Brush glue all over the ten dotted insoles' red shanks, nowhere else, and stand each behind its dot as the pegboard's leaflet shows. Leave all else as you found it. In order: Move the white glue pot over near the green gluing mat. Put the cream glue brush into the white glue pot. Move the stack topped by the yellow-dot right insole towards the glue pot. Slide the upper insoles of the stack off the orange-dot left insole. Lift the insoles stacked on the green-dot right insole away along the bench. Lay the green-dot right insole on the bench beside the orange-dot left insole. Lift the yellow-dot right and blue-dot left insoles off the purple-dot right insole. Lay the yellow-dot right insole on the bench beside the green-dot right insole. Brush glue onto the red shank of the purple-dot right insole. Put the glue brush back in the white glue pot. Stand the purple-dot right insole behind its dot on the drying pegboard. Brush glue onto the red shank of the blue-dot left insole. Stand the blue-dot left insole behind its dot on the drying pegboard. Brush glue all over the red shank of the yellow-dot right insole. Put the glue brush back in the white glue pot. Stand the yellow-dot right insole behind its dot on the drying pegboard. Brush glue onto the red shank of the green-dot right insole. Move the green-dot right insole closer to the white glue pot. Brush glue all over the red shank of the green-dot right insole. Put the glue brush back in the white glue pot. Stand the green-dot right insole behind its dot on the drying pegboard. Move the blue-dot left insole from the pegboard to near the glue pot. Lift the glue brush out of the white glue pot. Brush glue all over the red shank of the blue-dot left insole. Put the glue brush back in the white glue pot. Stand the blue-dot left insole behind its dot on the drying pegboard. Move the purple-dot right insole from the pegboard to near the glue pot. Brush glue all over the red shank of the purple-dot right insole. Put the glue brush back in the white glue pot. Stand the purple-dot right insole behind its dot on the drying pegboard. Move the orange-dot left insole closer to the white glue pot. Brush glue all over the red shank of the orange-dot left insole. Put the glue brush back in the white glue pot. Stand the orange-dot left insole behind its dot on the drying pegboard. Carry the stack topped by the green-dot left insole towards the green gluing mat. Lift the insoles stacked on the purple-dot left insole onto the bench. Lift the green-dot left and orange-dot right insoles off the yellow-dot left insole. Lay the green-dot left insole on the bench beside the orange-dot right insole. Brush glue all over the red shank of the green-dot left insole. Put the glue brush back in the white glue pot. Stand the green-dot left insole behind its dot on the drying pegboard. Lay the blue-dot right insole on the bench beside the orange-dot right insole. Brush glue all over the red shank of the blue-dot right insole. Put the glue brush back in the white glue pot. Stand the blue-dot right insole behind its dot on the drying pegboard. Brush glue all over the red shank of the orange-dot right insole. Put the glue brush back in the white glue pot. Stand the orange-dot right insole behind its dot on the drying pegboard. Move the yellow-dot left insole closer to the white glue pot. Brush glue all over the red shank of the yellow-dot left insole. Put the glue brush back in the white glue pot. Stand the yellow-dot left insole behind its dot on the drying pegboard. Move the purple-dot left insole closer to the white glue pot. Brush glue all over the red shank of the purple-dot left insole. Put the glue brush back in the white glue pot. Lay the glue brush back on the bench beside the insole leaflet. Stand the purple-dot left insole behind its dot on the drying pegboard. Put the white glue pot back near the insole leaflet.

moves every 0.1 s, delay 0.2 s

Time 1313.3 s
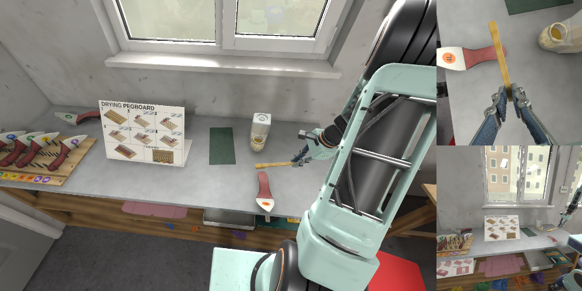C549 R587658364480596518499482598013e564524307 E506549

R486470537495500492500
R486471537495500493500
R486471537495499493500
R486471537495499493500
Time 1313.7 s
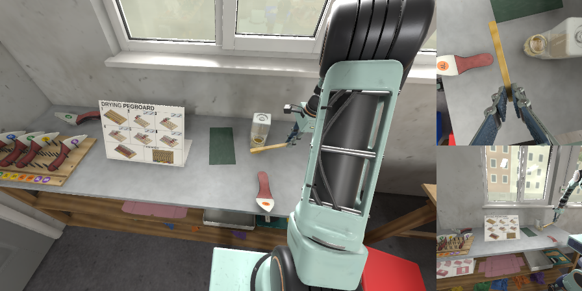C549 R580645381491599510497490599013e550525312 E506549

R486473535496500493500
R490480527497500495500
R493487518498499497500
R497494508
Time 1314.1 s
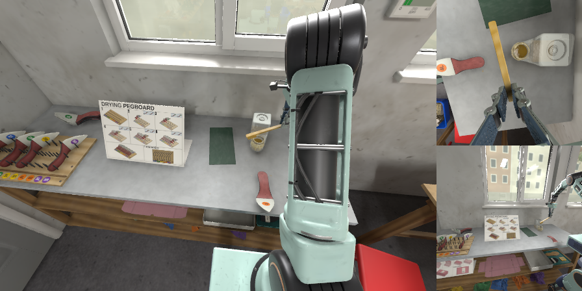C549 R574632396502600502495498600013e541531318 E506549

R500498502500500500500
hold
hold
hold
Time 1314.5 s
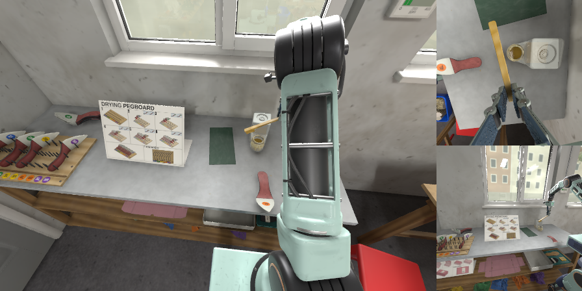C549 R572629401505600500495500600013e540534321 E506549

hold
R499499503501500495500
R498498505501500490500
R497497506500500486500
